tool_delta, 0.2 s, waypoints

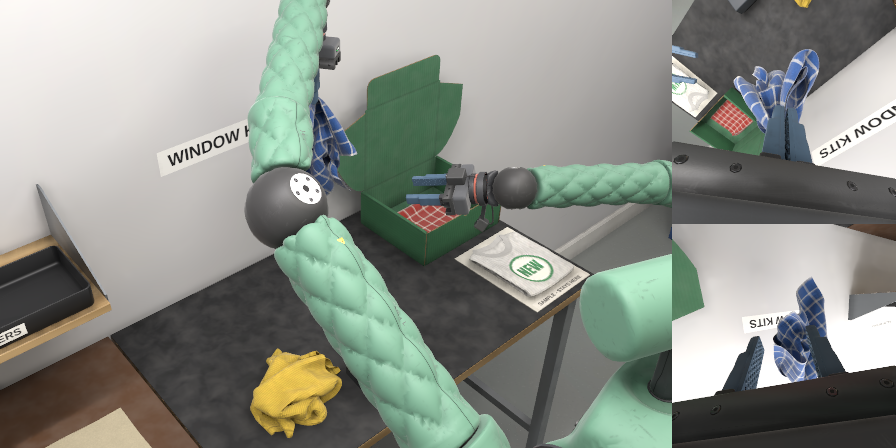R 155 883 1317, -92 22 32, -29 16 -94, 48. L -59 673 1340, 0 100 0, -96 0 28, 2. Base. Camera 1223, -1 59 81, 100 2 0

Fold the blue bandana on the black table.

R492508521501490493497 L500500500500500500498 B500500500
